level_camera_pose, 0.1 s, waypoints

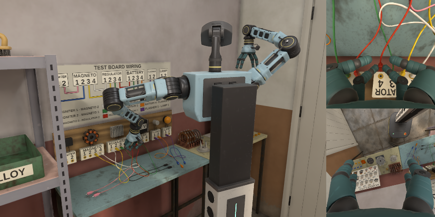R 540 67 1530, 0 100 0, -93 0 -38, 112, tips 19 -66 131, 19 66 131, -19 66 131, -19 -66 131. L -206 572 1391, -22 94 27, -78 0 -63, 29, tips 19 23 109, 19 -23 109, -19 -11 133, -19 11 133. Base. Camera 692, 0 22 98, 100 1 0
R635517633500600500407500462112t500500500i500500500m500500500r500500500 L449643598478594527422500437029t500500500i500500500m500500500r500500500 B500500500

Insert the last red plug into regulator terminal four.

L448643598478594527422500437030t500501500i500499500m500518492r500483492
